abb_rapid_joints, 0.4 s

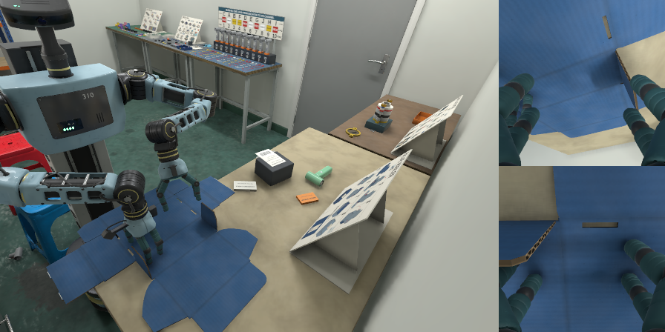R joints 84 17 -94 72 86 -83 -125, 536 -60 817, 0 0 -100, -100 1 0, 85, tips 19 -54 130, 19 46 132, -19 48 132, -19 -49 131. L joints 80 36 -81 107 62 -83 -44, 527 84 894, 40 -8 -91, 40 91 10, 86, tips 18 51 131, 19 -51 131, -19 -51 131, -19 50 131. Torso joints 619. Base. Camera 1045 -247 1460, -50 64 -58, 75 65 7
T_ROB_R: MoveAbsJ [84.0,17.3,-93.7,72.0,86.3,-83.2,-124.5], vmax, fine, tool0;
T_ROB_R: g_MoveTo 84.6;
T_ROB_R: Set_thumb [18.5,-54.5,130.5];
T_ROB_R: Set_index [18.6,46.3,131.6];
T_ROB_R: Set_middle [-18.6,48.0,131.5];
T_ROB_R: Set_ring [-18.6,-48.6,131.3];
T_ROB_L: MoveAbsJ [80.1,36.4,-80.8,107.2,62.4,-82.8,-44.4], vmax, fine, tool0;
T_ROB_L: g_MoveTo 86.2;
T_ROB_L: Set_thumb [18.3,51.4,131.4];
T_ROB_L: Set_index [18.6,-51.0,131.2];
T_ROB_L: Set_middle [-18.6,-50.7,131.1];
T_ROB_L: Set_ring [-18.6,50.5,131.3];
Set_torso [618.6];
Set_base [0.0,0.0,0.0];

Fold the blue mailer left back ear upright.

T_ROB_R: MoveAbsJ [83.9,17.4,-93.8,72.0,86.2,-83.0,-124.5], vmax, fine, tool0;
T_ROB_R: g_MoveTo 87.2;
T_ROB_R: Set_thumb [18.5,-51.2,131.1];
T_ROB_R: Set_index [18.6,51.6,131.0];
T_ROB_R: Set_middle [-18.6,51.6,131.2];
T_ROB_R: Set_ring [-18.6,-54.1,130.6];
T_ROB_L: MoveAbsJ [80.8,38.4,-87.0,121.4,56.2,-86.2,-52.1], vmax, fine, tool0;
T_ROB_L: g_MoveTo 86.4;
T_ROB_L: Set_thumb [18.3,51.5,131.3];
T_ROB_L: Set_index [18.6,-51.4,131.2];
T_ROB_L: Set_middle [-18.6,-51.1,131.1];
T_ROB_L: Set_ring [-18.6,51.1,131.2];
Set_base [0.1,0.0,0.0];
